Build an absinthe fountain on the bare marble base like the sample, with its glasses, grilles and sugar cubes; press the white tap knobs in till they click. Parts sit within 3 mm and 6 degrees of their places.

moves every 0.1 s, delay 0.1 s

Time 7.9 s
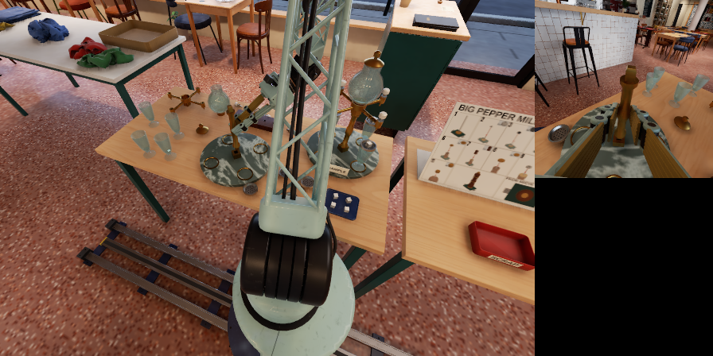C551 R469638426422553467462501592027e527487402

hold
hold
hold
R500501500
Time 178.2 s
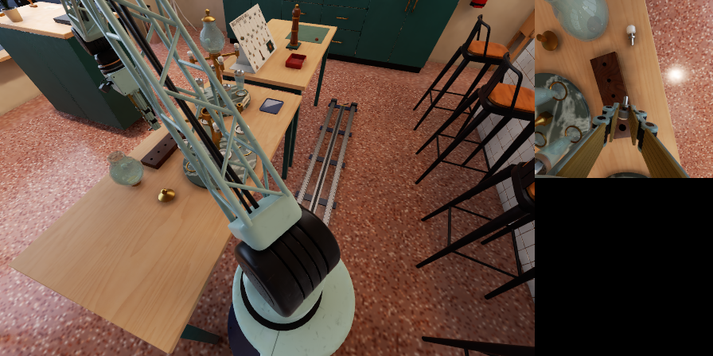C551 R375649448523597496430519569022e421499380

R519459482505502472500
R519461482509501472500
R520462481511500473500
R520463480514499474500
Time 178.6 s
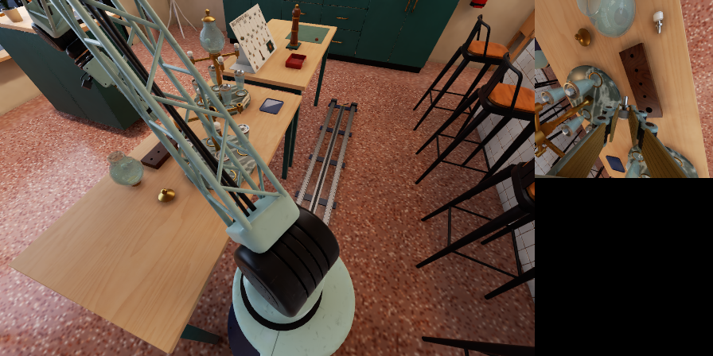C551 R383632440553585501441536573022e413499372

R521465480517499475500
R521468479519497477500
R522469478520496478500
R524471476521495481500
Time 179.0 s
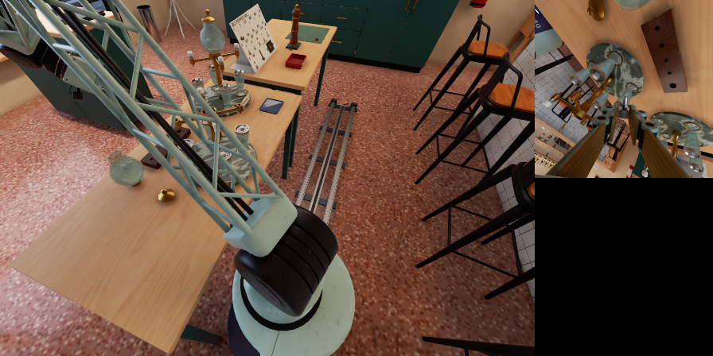C551 R392618432575563519451535580022e406496360

R525475474522494484500
R529480471522493486500
R530485470522492488500
R530488469520493491500
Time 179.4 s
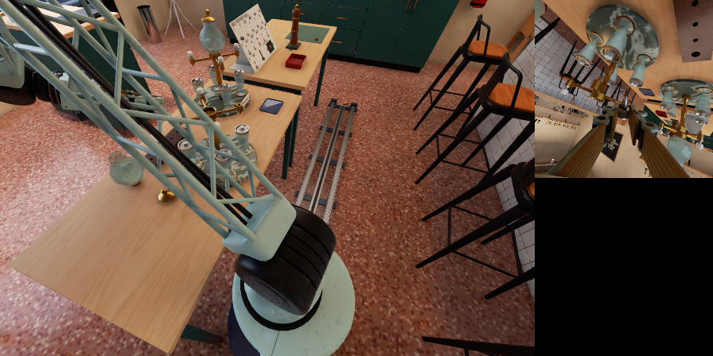C551 R402608422583537542449520584022e402491346

R529491470518494493500
R525495474514495495500
R520500479510497497500
R513504486506499498500
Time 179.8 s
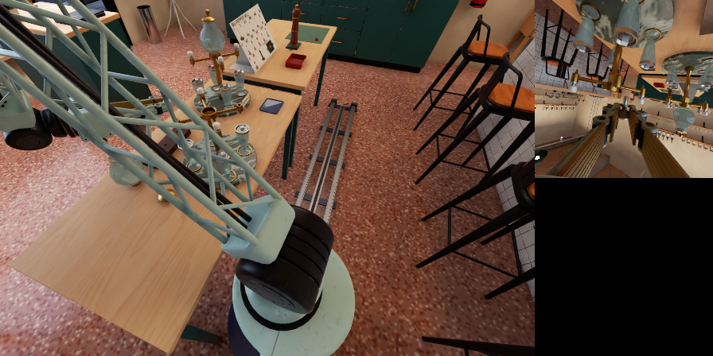C551 R414604411579515559440504580022e400488336

R507506493503500499500
R502505498
R500502499501501500500
R500501500
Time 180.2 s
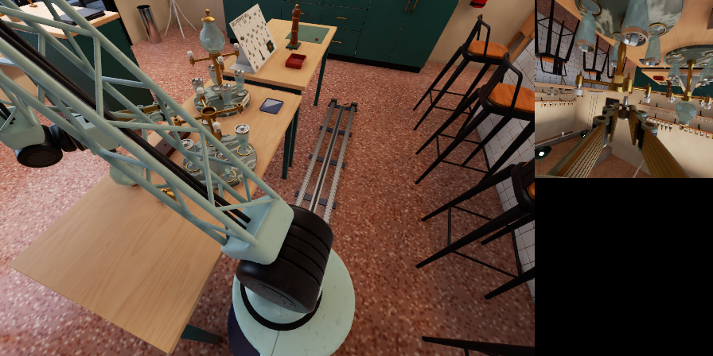C551 R418606407578510562438500579022e397490335

hold
hold
R500502500499500501500
R499504500
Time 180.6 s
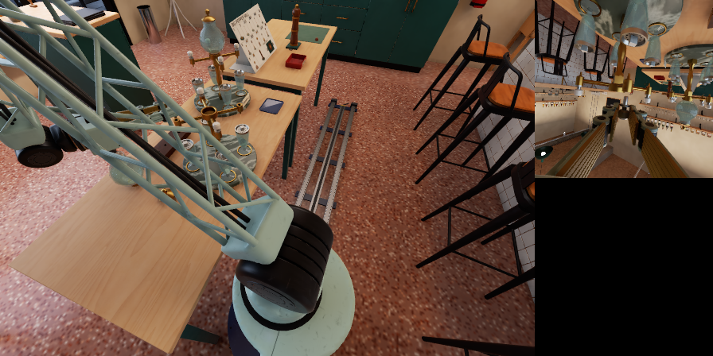C551 R418606407578510561439500579022e397491335

R499505500499500501500
R499505500499500501500
R500505499
R501506500
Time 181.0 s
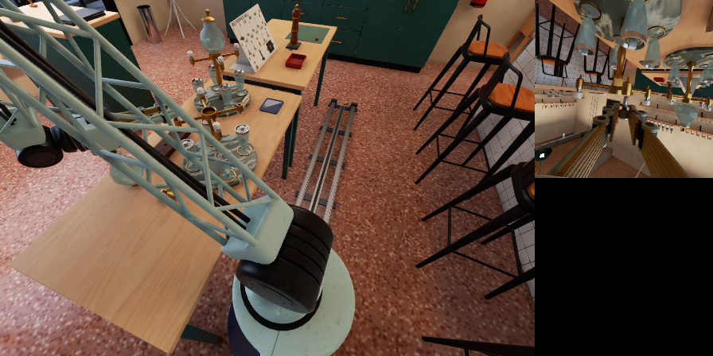C551 R418608407578511561439500579022e397491335

R500506500
R500506500
R500506500
R500506500
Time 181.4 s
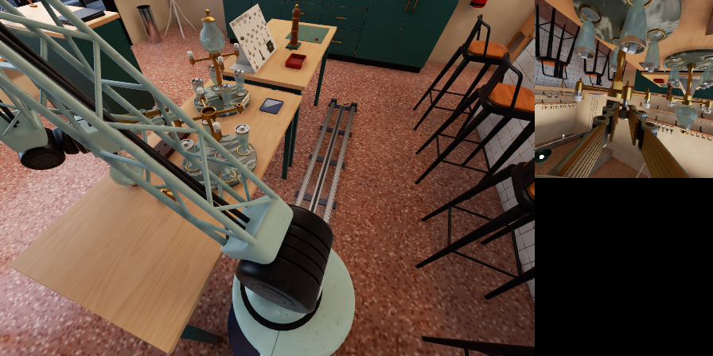C551 R418610407578512561439500579022e395492336

R500506500
R500505499
R499505500500500499500
R499505499501500498500
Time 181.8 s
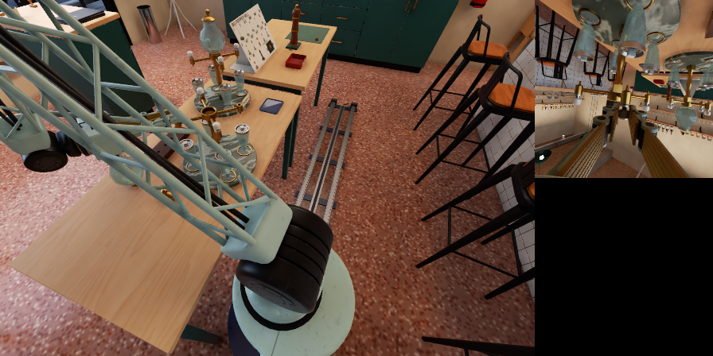C551 R418613406578512561439500579022e394494336

R498506500502500497500
R499506499502500496500
R499507500501500496500
R500508500501500497500
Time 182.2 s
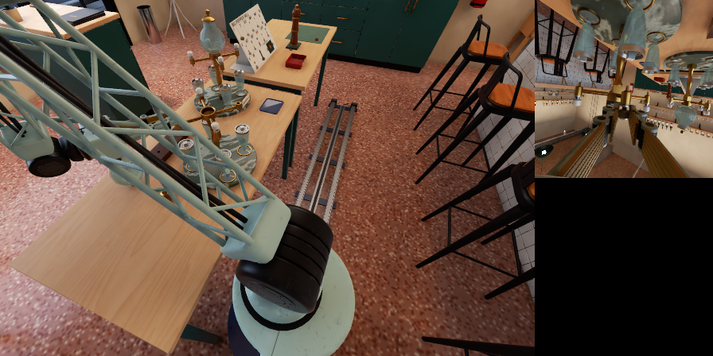C551 R417614406579507561439501579022e391498337

R501509501501500498500
R502510501500500498500
R503510502
hold
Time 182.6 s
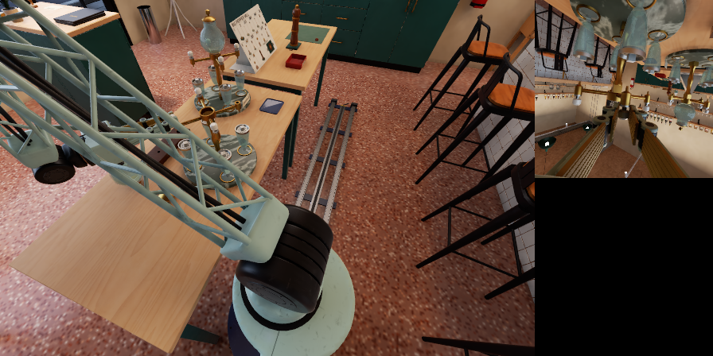C551 R416616406579501561439502579022e387504338

R504507503
hold
R504506502499500501500
hold
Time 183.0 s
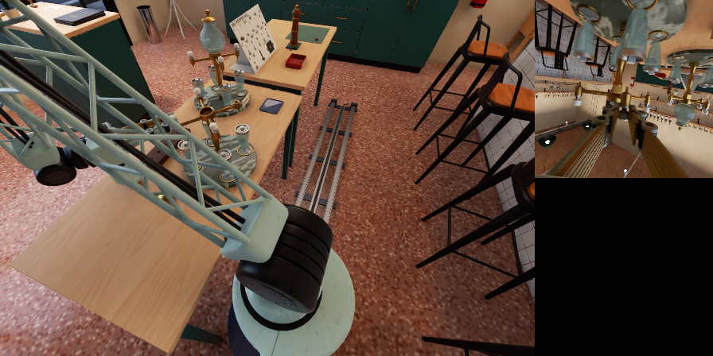C551 R416616406579501561439502579022e386505338

hold
R504506503
R504505503498500502500
R504501503498500503500
R505498503497500505500
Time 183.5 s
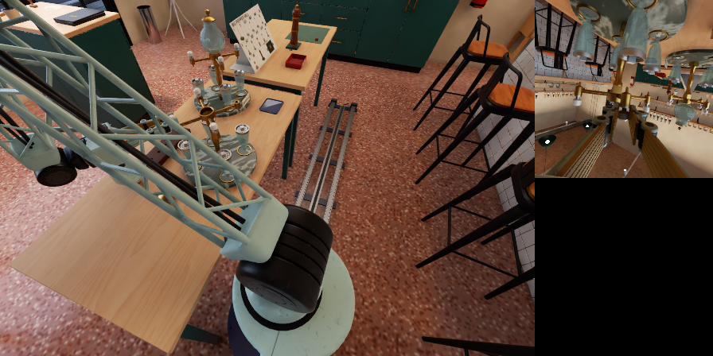C551 R416616406579501562438502579022e386505338

R505494503496500507500
R504492502496500507500
R503493502497501506500
R501495501499501504517
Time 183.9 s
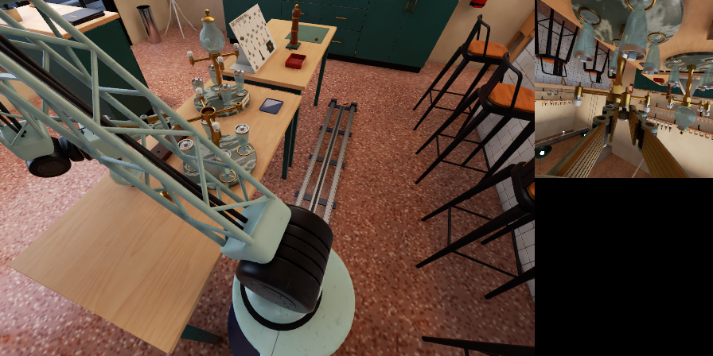C551 R418614406578510562438501579022e391497337

R500497501
R500499500500500500500
R500500500
hold
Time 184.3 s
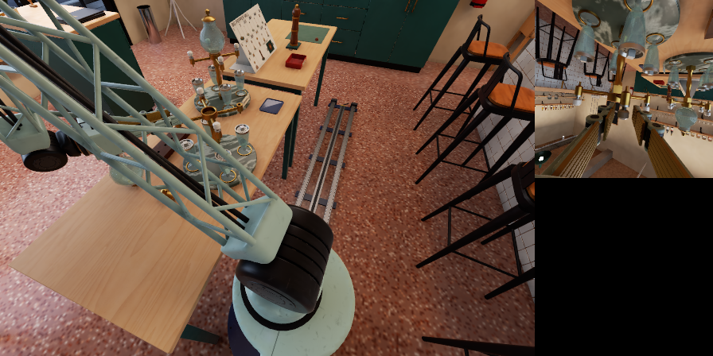C551 R418613407578512561439500579039e394494336

hold
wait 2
R500490500
R499481500
R496475498498501502500
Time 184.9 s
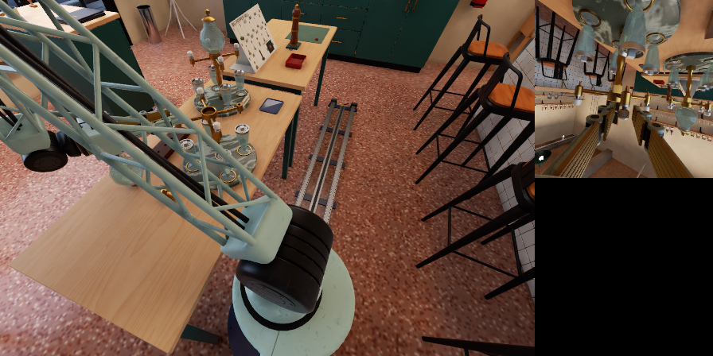C551 R418612407578512561439500579039e395493336

R489479496495504504540
R479485493490507507540
R468493491486510510540
R463499489482512514540
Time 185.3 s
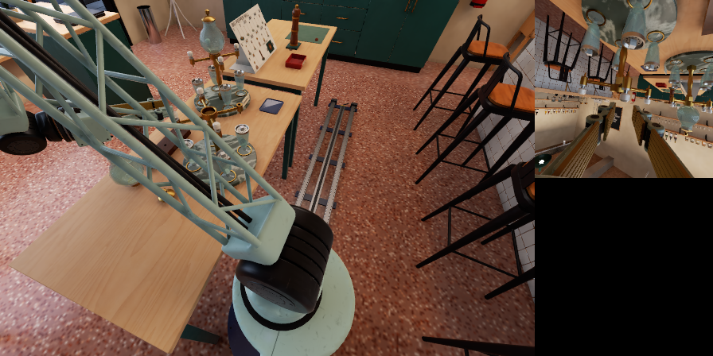C551 R413603405580521556442503582039e402485333

R463504489481512517531
R465508489481511520500
R466513490482509522500
R468515490483508525500
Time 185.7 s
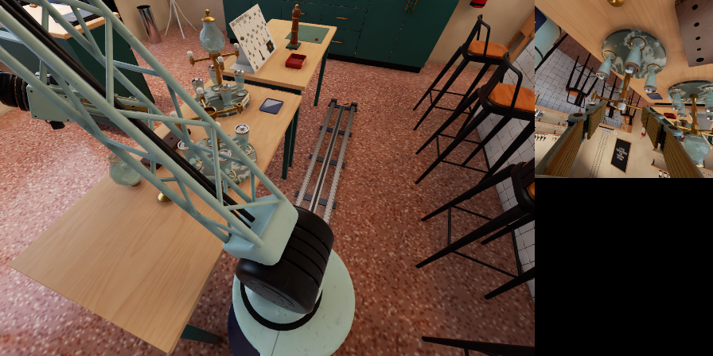C551 R399604400580550533455513588080e408480334

R469518491484508527500
R469519491486507529500
R469521491488506530500
R470522491491505531500
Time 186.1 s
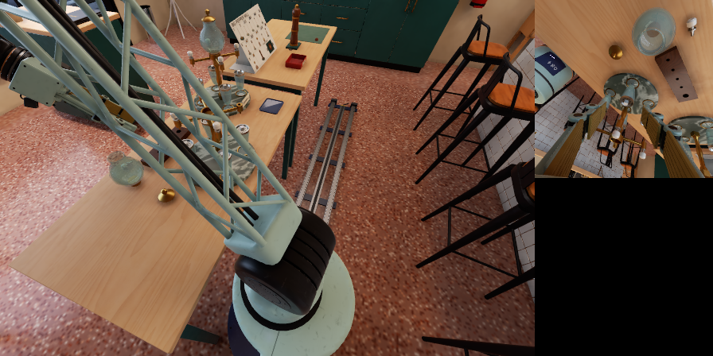C551 R385611396560579512459518589080e417474338

R469524491493505532500
R469524491496505530500
R471523492498504527500
R475521493499503522500
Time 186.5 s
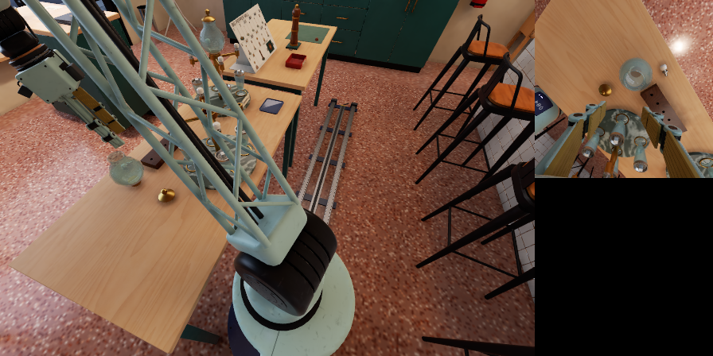C551 R373620392526597500459511591080e428467339

R480518495500502517500
R485514496500502512500
R491509497500501508500
R496504499
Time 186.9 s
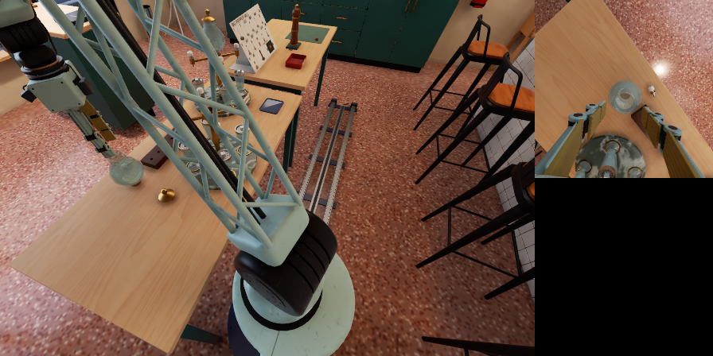C551 R364627390504600500460502592080e433465339

hold
R500501500
hold
hold
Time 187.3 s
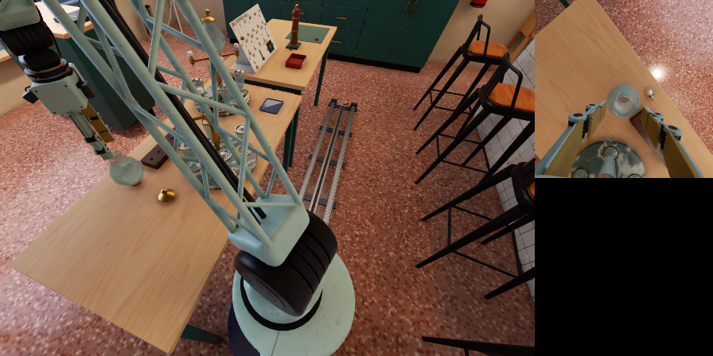C551 R363628390500600500461500592080e433464339

hold
R500508500
R500516499
R500524499
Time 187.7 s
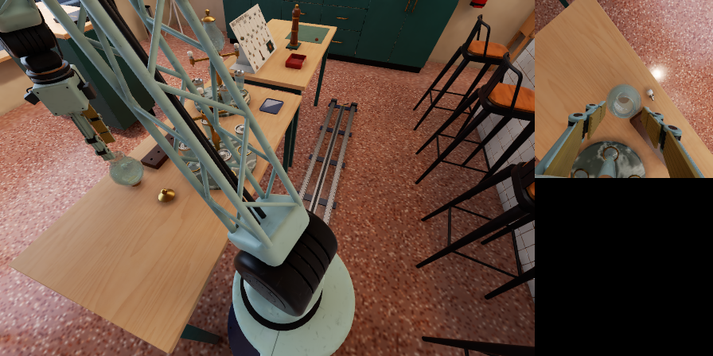C551 R363630390500600500461500592080e433465339

R501525499
R501522500
R500516500
R500510500
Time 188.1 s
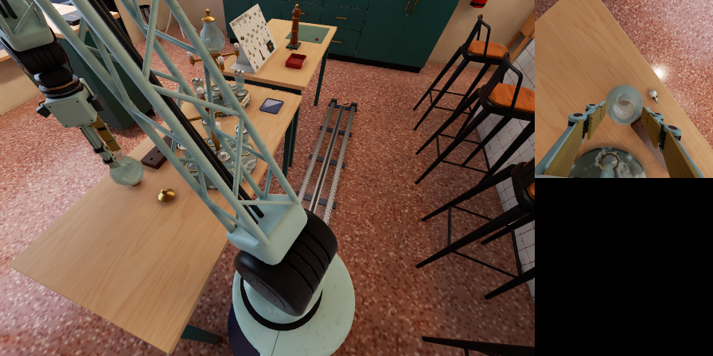C551 R363640389500600499461501592080e429469342

R500508500
hold
hold
R500500500
R500500500500500500468
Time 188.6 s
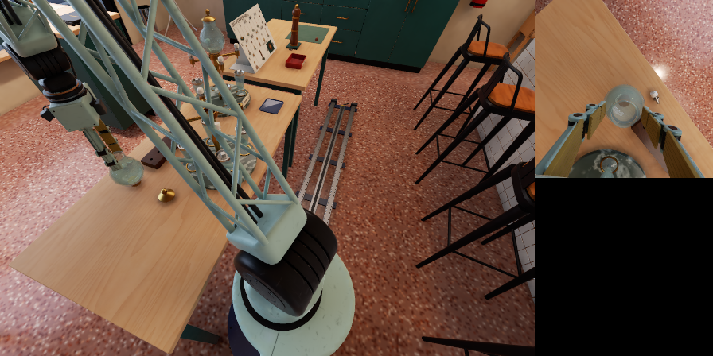C551 R363642389500600500461500592080e427470343

hold
hold
hold
hold
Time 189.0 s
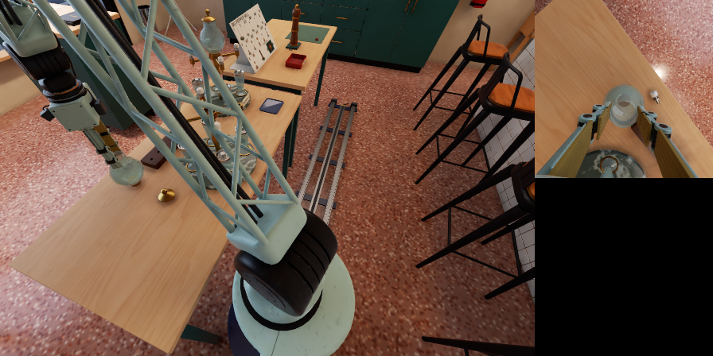C551 R363642389500600500461500592057e427470343

hold
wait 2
R500490501
R502479503
R509464511
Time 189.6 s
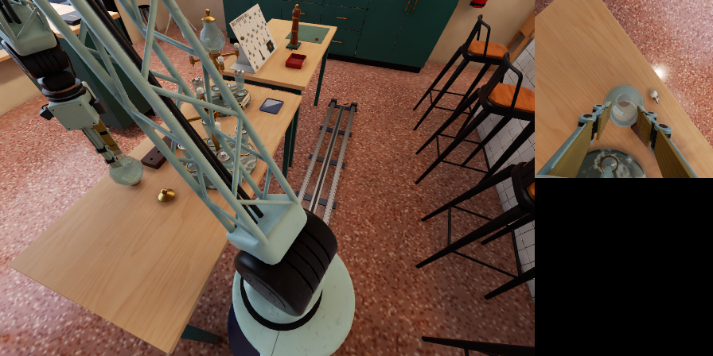C551 R363640389500600500461500592056e428470343

R516455520
R522449528
R525448532
R527449534
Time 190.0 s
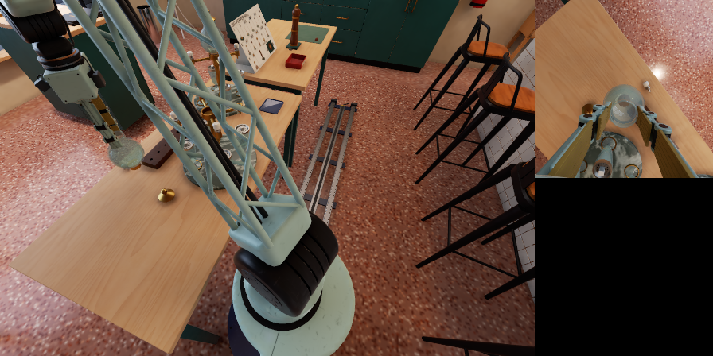C551 R370622398499600499461501592056e438463341

R528448534
R528449534
R529449534
R532451532
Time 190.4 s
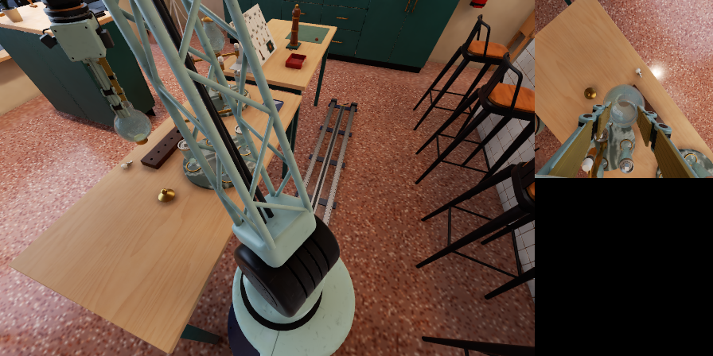C551 R381601412499600498461501592056e451457341

R536452529
R541455526
R547457522
R554465515
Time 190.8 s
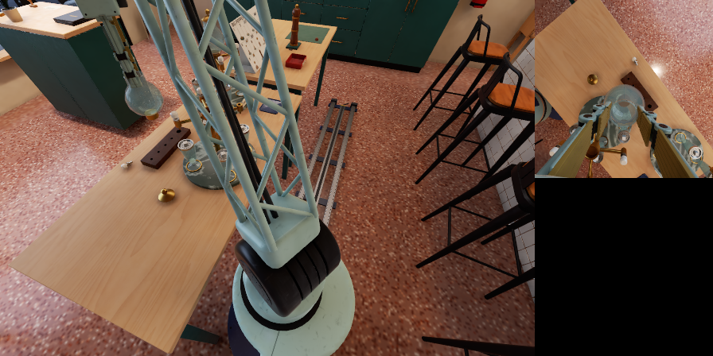C551 R396582423499600499461501592056e463452340

R559472508
R563482499
R565488493
R563494489
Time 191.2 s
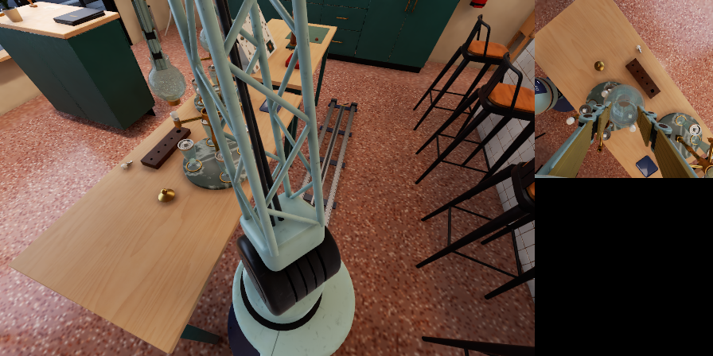C551 R420572425498600499461500592056e478446333

R558496489
R548500490
R538502492
R524506495
